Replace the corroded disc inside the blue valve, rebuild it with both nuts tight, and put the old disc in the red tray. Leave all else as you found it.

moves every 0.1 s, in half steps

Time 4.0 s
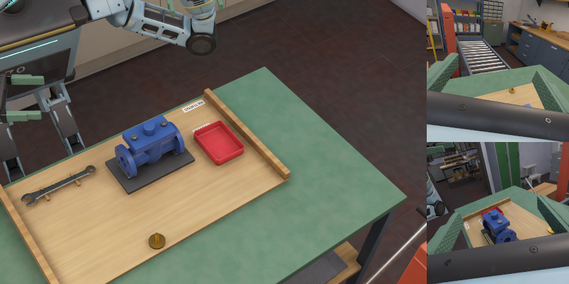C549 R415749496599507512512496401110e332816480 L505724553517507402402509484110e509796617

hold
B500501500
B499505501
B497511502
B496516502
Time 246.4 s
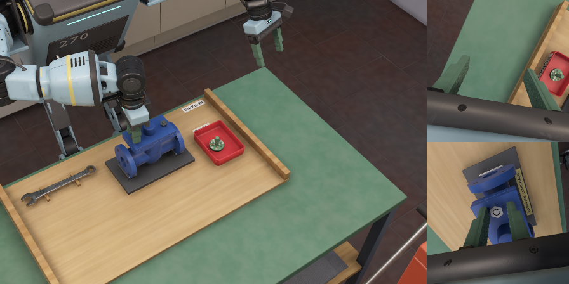C549 R465797509500600499456501590028e389744503 L559780575530592474435500424080e551752662

R500500498502434500500
R500500500500404500500
R500500500498396500500
R500500500500396500500
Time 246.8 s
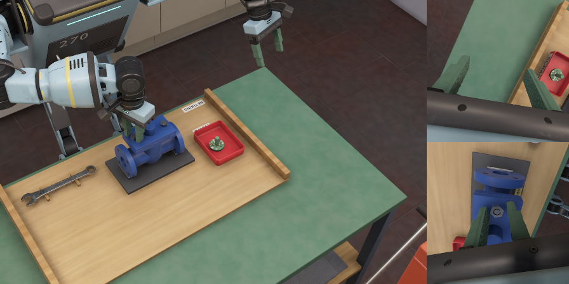C549 R465797509501600500411501546028e389747503 L559780575530592474435500424080e551752662

R500500500500394502500e502504500
R500500500500394502500
R500500500500396500500
R500502500500394500500
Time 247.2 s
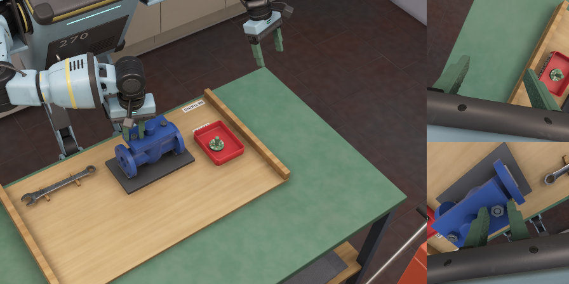C549 R465797509500600500405500467028e389749502 L559780575530592474435500424080e551752662

R500500500500396500500
R500500502500394502500
R500500500498394502500
R500500500500394500500e502502500
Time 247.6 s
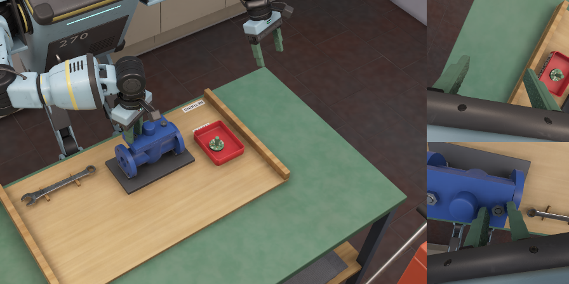C549 R465797509500600500449500414028e390751502 L559780575530592474435500424080e551752662

R500500500500396500500
R500500500500396500500
R500498500500394500500
R500500500500394502500
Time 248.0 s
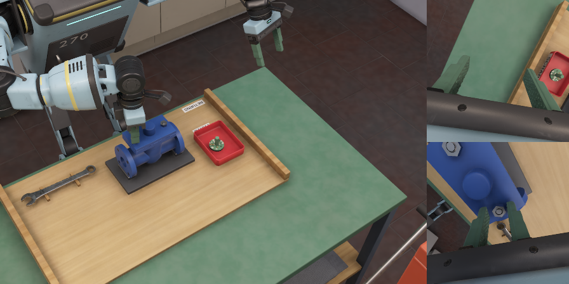C549 R465797509501600500536499407028e389752502 L559779575530592474435500424080e551752662

R500500500500396502500
R500500500500396502500
R500500500500394500500e500498500
R500502500500394500500
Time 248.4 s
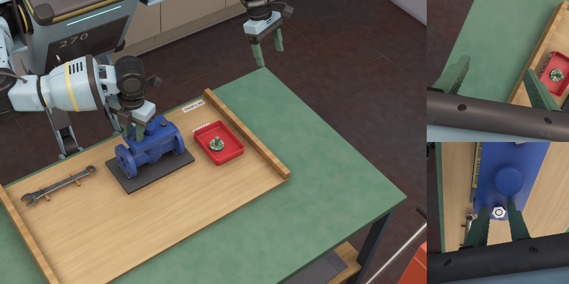C549 R465797509500600500592500462028e390753502 L559780575530592474435500424080e551752662

R500500500500396502500
R500500500500396502500
R500500500500394500500
R500500500500394500500
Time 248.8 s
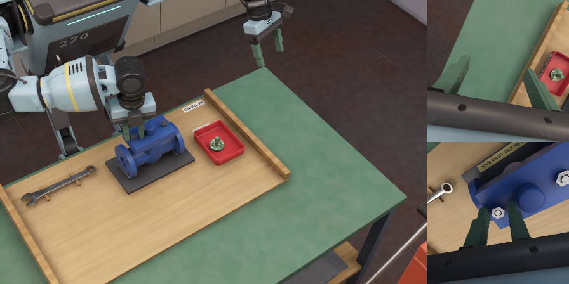C549 R465797509500600500595500530028e390754502 L559780575530592474435500424080e551752662

R500500500500396502500
R500500500500420502500
R500500500500460500500
hold
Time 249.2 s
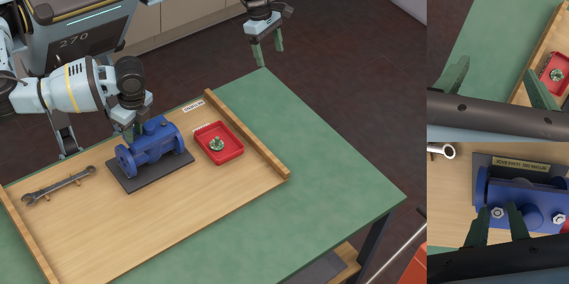C549 R465797509500600500556500583028e390755502 L559780575530592474435500424080e551752662

hold
R500500500500502500473
hold
hold
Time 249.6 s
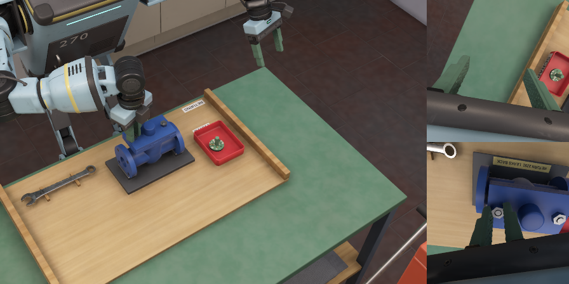C549 R465797509500600500556500583017e390755502 L559780575530592474435500424080e551752662

hold
R502500502500508500500
R502500502500546500500
R500500502500586500500e498492500
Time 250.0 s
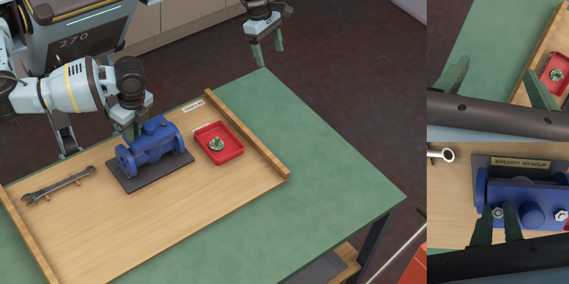C549 R465797509500600500568500574017e390755502 L559779575530592474435500424080e551752662

R500500502500604498500
R500500500500608498500
R500500500500610498500
R500500500500608500500
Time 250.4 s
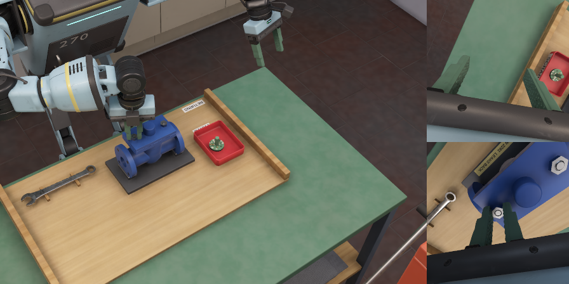C549 R466797509500600499600500501017e390754502 L559780575530592474435500424080e551752662

R500500500500608498500e498492500
R498500500500610498500
R498500500500608498500
R498500500500610500500
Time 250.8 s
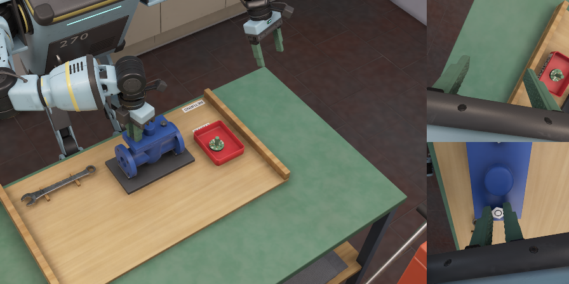C549 R466797509500600499576499435017e390753502 L559780575530592474435500424080e551752662

R496500501500610500500e496488501
R496500501500608500500
R496500501500608500500
R496500503500608500500
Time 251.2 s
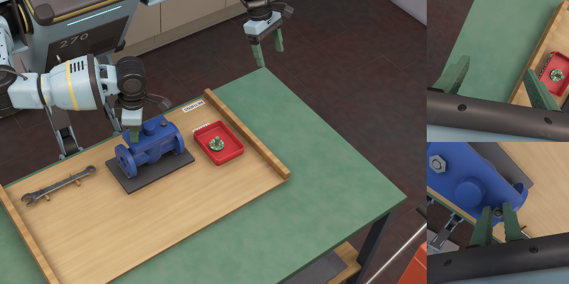C549 R466797509500600499492499400017e390751502 L559780575530592474435500424080e551752662

R496500503500608500500
R496500503502608500500
R497500505502608498500
R497500505500608500500e494486501
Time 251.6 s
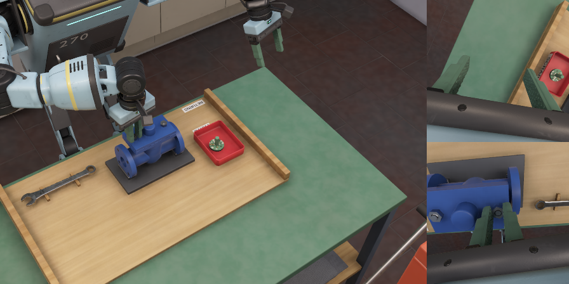C549 R466797509501600499421500439017e389750502 L559780575530592474435500424080e551752662

R497500505500608500500
R497500505502610500500
R497500505502608500500
R499500504502608500500
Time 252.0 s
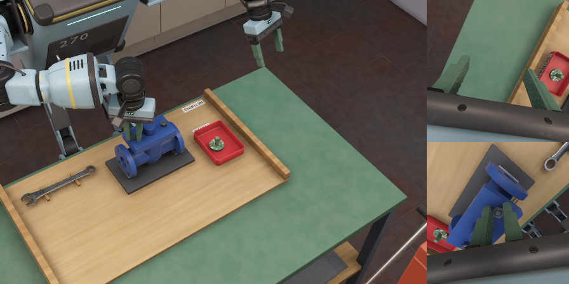C549 R465797509501600499402501517017e389747503 L559780575530592474435500424080e551752662

R499500504502608500500
R499500504500604500500
R499500504500580500500
R501500504500556498500e498488502
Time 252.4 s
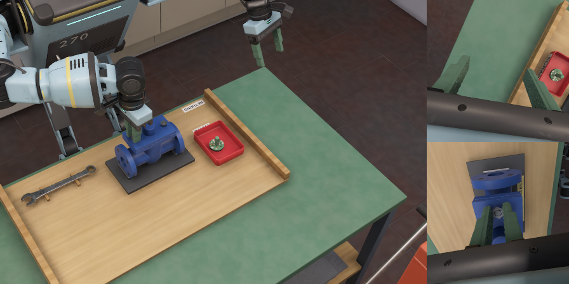C549 R465797509500600499439500579017e389746503 L559780575530592474435500424080e551752662

R501500504502536498500
R501500504502522500511
R501500504500510500500
R501500504500502500500
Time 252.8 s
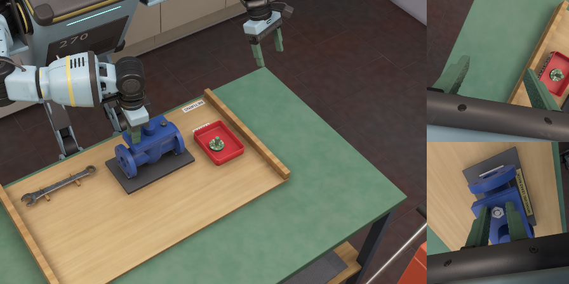C549 R465797509500600499456501590028e389745503 L559780575530592474435500424080e551752662

R500500500
R500500498500492500500
R500500500500456500500
R500500500500416500500
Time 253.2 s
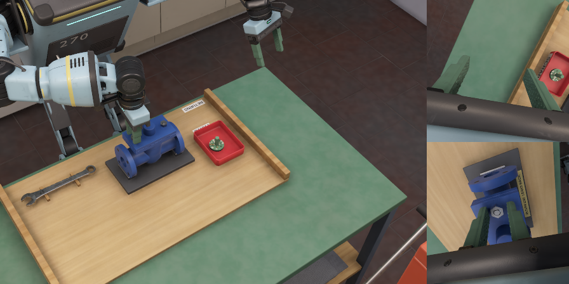C549 R465797509500600499443501582028e389745503 L559780575530592474435500424080e551752662

R500500500500398502500
R500500500500396502500
R500500500500394500500
R500502500500394500500
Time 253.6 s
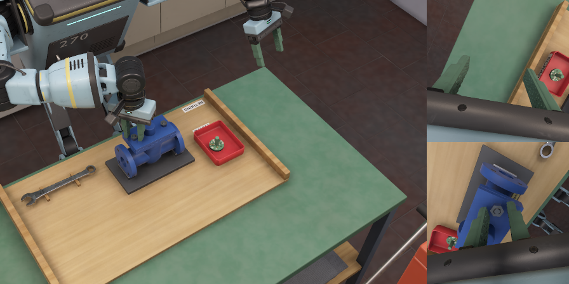C549 R465797509500600500402500517028e389748502 L559780575530592474435500424080e551752662

R500500500500394502500e502506500
R500500500500396502500
R500500500500396500500
R500500500500396500500
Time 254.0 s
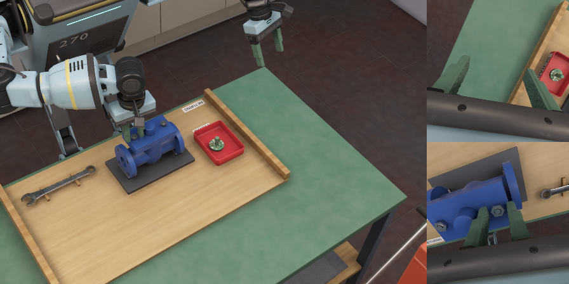C549 R465797509500600500419500441028e389750502 L559780575530592474435500424080e551752662

R500500500500396500500
R500500500500396502500e500504500
R500500500500394502500
R500500500500394500500
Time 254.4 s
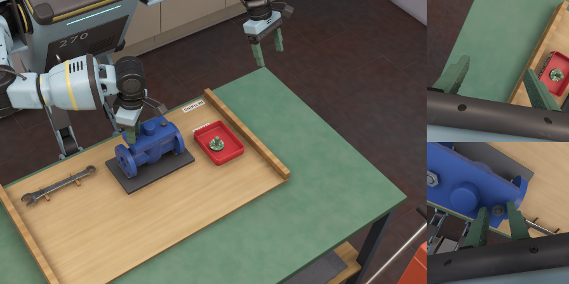C549 R465797509500600500477500403028e389751502 L559779575530592474435500424080e551752662

R500502500500396500500
R500500500500396500500
R500500500500394500500
R500500500500394502500e498496500
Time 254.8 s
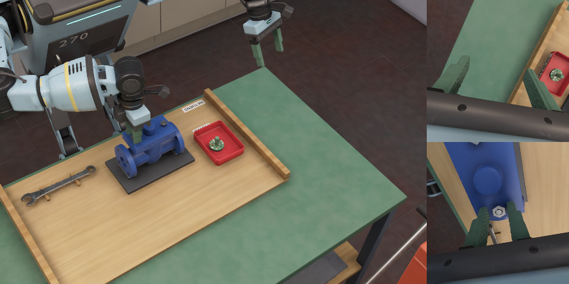C549 R465797509501600500563499422028e389753502 L559780575530592474435500424080e551752662

R500500500500396502500
R502498500500394500500
R500500500500396500500
R500502500500396502500
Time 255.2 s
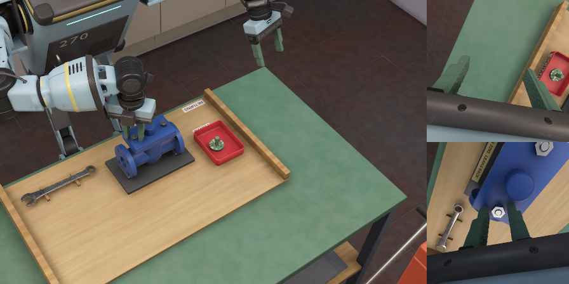C549 R465797509500600500600500491028e390753502 L559779575530592474435500424080e551752662

R500500500500396502500
R500500502500394500500
R500500500500394500500
R500500500500402500500
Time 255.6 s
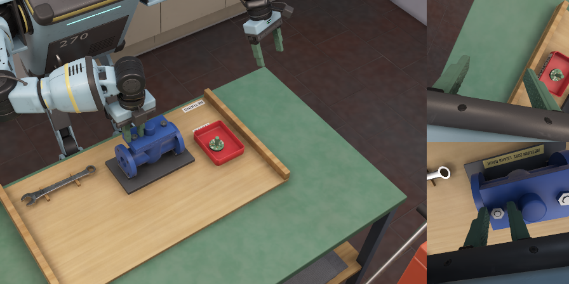C549 R465797509500600500576500565028e390755502 L559780575530592474435500424080e551752662

R500500500500438500500
hold
hold
hold
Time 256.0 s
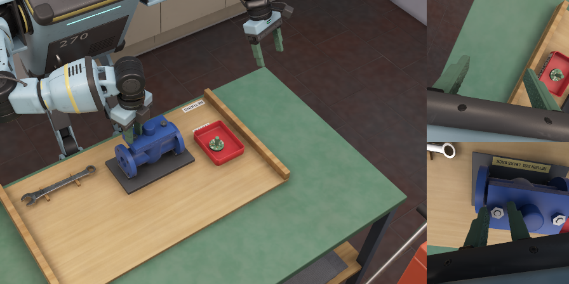C549 R465797509501600500555500583028e390756502 L559780575530592474435500424080e551752662

R500500500500500500473
hold
hold
hold
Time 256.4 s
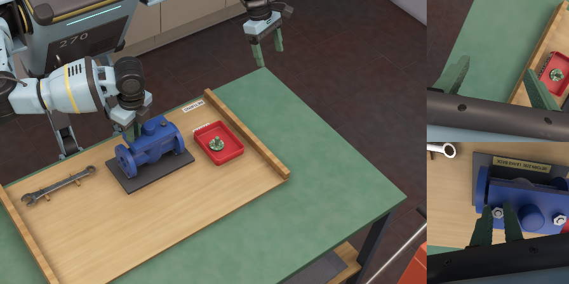C549 R465797509500600500555500583017e390756502 L559780575530592474435500424080e551752662

R500500502500524500500
R500500502500568500500e502488502
R500500502500598500500
R500500500500606500500
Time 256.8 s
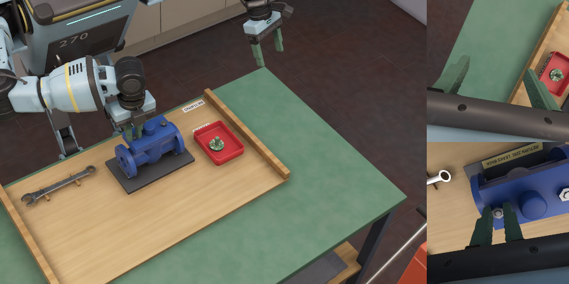C549 R465797509500600500590500543017e390754502 L559780575530592474435500424080e551752662

R500500500500606498500
R500500500500608498500
R500500500500608498500
R498500500500606500500
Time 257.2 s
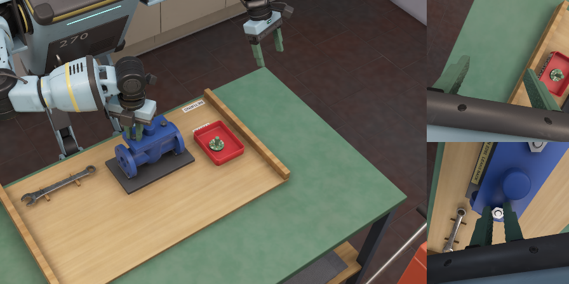C549 R466797509500600500593500463017e390754502 L559780575530592474435500424080e551752662

R498500500500606500500
R498500500500608498500e498488500
R498500500500608498500
R496500501500606500500
